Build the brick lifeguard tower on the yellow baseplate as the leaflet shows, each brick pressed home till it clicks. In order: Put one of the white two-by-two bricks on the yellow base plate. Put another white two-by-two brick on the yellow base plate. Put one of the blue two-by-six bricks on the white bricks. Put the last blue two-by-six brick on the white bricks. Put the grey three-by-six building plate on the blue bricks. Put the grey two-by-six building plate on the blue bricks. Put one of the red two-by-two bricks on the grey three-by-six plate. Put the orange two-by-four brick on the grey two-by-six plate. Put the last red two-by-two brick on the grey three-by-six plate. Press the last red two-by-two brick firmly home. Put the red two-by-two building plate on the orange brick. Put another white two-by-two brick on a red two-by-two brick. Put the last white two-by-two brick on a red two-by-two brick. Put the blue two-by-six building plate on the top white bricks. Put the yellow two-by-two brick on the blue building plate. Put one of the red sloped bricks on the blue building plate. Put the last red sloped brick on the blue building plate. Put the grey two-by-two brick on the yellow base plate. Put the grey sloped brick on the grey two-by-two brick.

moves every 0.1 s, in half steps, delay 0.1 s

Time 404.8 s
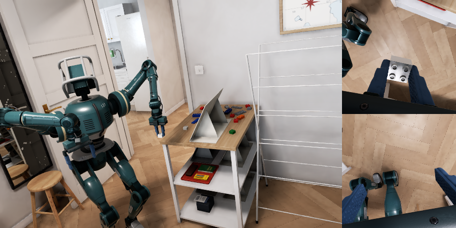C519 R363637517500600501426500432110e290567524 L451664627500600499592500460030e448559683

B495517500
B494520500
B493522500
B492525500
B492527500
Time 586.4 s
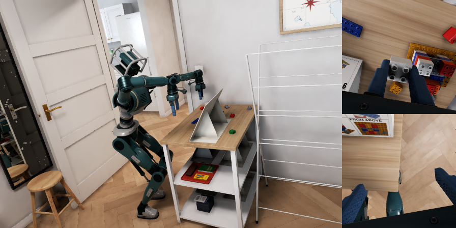C519 R481636645500600500478500403110e417567609 L539655770501600499543501590030e487616822

L555524583500498500500
L551530579
L544538568
L536542554
L524542535
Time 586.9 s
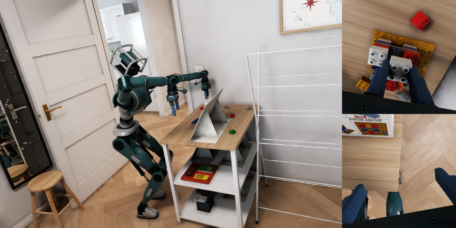C519 R481636645500600500478500403110e417567609 L553663791500600498542502591030e485617824

L513538518
L505524506
hold
hold
hold
L500502500
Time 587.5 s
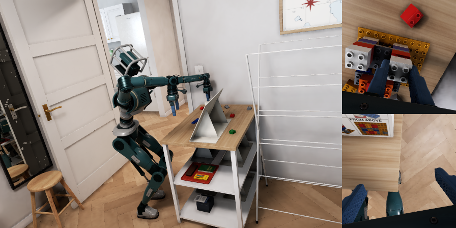C519 R481636645500600500478500403110e417567609 L556670794501600499542501591030e486619823

L500504500
L499506499
L499506499
L500508500501498499500
L500508500
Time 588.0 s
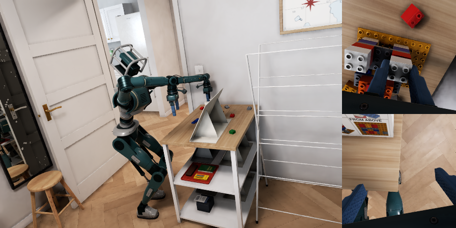C519 R481636645500600500478500403110e417567609 L556671794501600499542501591030e485620823

L500512500
L500520500
L500524500
L500522500
L500524500
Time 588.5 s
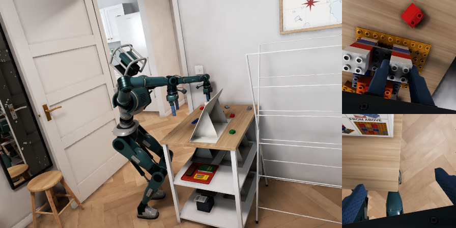C519 R481636645500600500478500403110e417567609 L556672794502600499541500591030e485620823

L500522500
L500514500
L500504500
L500502500
hold
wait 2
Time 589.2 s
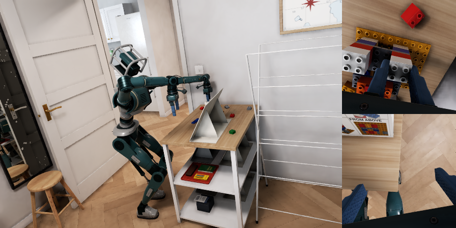C519 R481636645500600500478500403110e417567609 L556672794502600499541500591030e485620823

L500502500500500500510
L500502500500500500509
hold
hold
L500494500
L497470497500504500500
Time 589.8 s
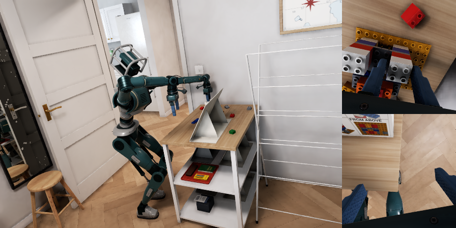C519 R481636645500600500478500403110e417567609 L556672794502600499541500591039e485620823

L493444490500510500513
L476442459500524500500
L458454430500540500500
L446472414501556501500
L443484411501566501500
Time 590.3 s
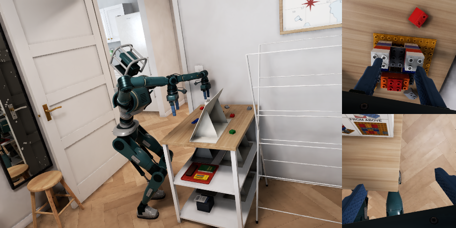C519 R481636645500600500478500403110e417567609 L550661786502600499557500582052e485617824

L446496411500570503500
L447504413499572501500
L447510416499574501500
L449514421500572500500
L451520423500570500500
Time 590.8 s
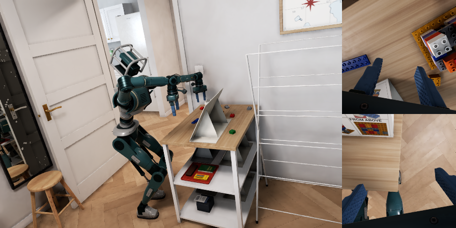C519 R481636645500600500478500403110e417567609 L535660762501600499596499529052e487618820

L451528420500572503500
L451538420500570503500
L452550422500568500500
L460560436499558499500
L469566452499544501500
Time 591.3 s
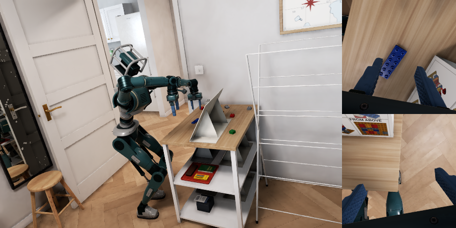C519 R481636645500600500478500403110e417567609 L521669741500600500593500463052e492622809

L483560472499530501500
L492548488500520500500
L497526497
L500510500
hold
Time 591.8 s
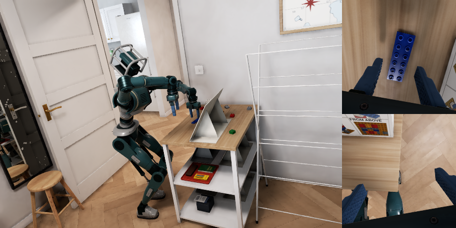C519 R481636645500600500478500403110e417567609 L517683734500600500580500439052e492628805

hold
L500516500
L500530500
L501534501
L501528501
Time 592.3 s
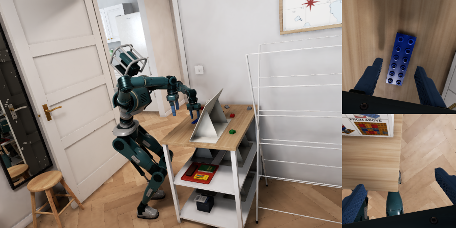C519 R481636645500600500478500403110e417567609 L517686734500600500580500440052e491630804

L500520500
L500510500
L500504500
hold
L500500500500500500460
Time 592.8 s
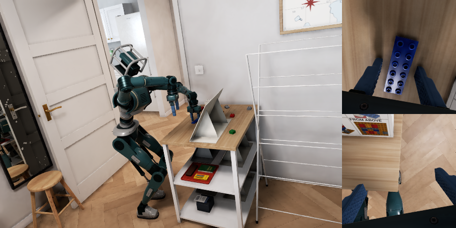C519 R481636645500600500478500403110e417567609 L517691734500600500580500440052e491632804

L500500500500500500460
L500500500500500500460
L500500500500500500462
hold
hold
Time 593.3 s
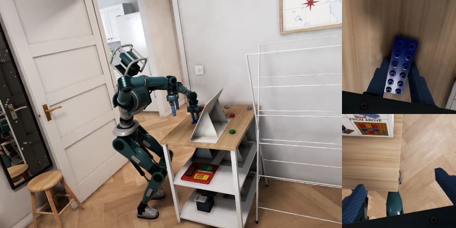C519 R481636645500600500478500403110e417567609 L517691734500600500580500440031e491632804

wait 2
L500484500
L501460501
L507436510500498500500
L515422522500496500500
L523420536500494500500
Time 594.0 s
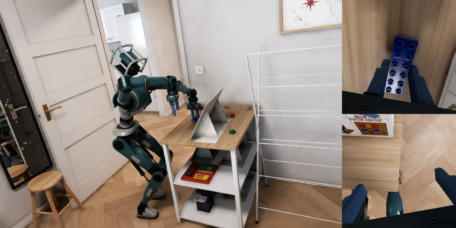C519 R481637645500600500478500403110e417567609 L517683735500600499580499440031e491628805

L532424549500492500500
L540436561500492500500
L545448570501490501500
L549460574501490501500
L552470577500490500500
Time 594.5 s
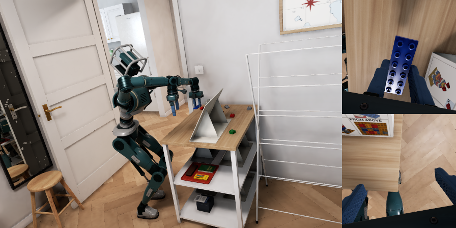C519 R481636645500600500478500403110e417567609 L527664749500600499584500446031e490619814

L552478580500490500500
L552486583500490500500
L553496581500492500500
L553504581501492499500
L551512576501494499500
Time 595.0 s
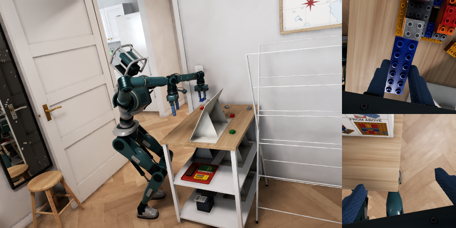C519 R481636645500600500478500403110e417567609 L541659771499600498589500454031e487616821

L543520564501494499500
L532526549
L520530531
L509526516500498500500
L503514506
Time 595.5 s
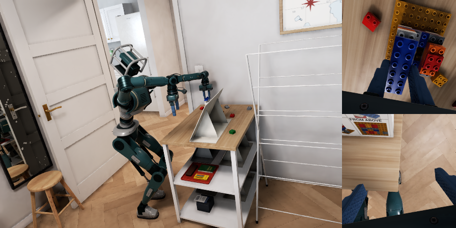C519 R481636645500600500478500403110e417567609 L552664786500600499591500458031e486617822

hold
hold
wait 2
L501504499
L501506499
L501506499
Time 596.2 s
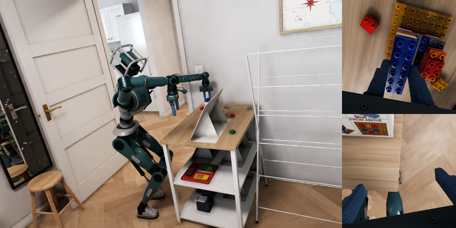C519 R481636645500600500478500403110e417567609 L552666787500600499591500459031e486617822

L500506500
L501504501
hold
L499500501
L497500500
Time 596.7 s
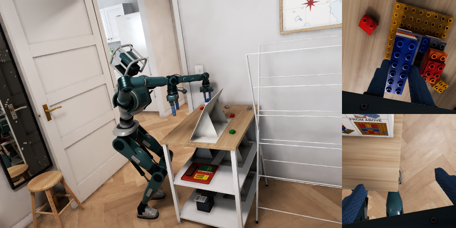C519 R481636645500600500478500403110e417567609 L553667787500600499591500459031e486618822

L499502499
L500502497
hold
L503502500
hold
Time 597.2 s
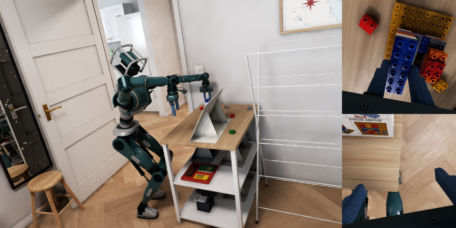C519 R481636645500600500478500403110e417567609 L552667787500600499591500459031e486618822

L500506500
L500514500
L500522500
L500528500
L500534500
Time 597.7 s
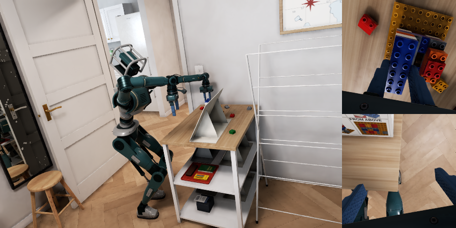C519 R481636645500600500478500403110e417567609 L553668787500600499591499459031e486618822

hold
L499526501
L499516501
L500504500
L500502500
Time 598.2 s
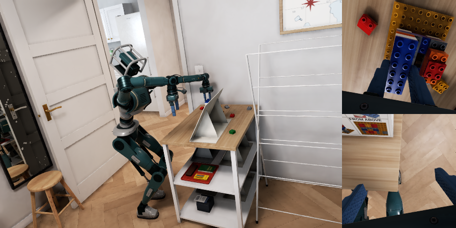C519 R481637645500600500478500403110e417567609 L553668787500600499591499459031e486618822

hold
hold
hold
L499502501499500501512
hold
hold
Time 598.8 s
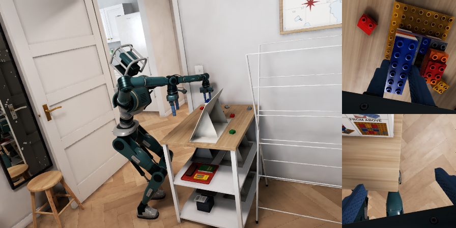C519 R481636645500600500478500403110e417567609 L552669787500600499591500459036e486618822

L500498500500500500500
L499494499
L496474501500494500500
L488452508500486500509
L468448524500468500500
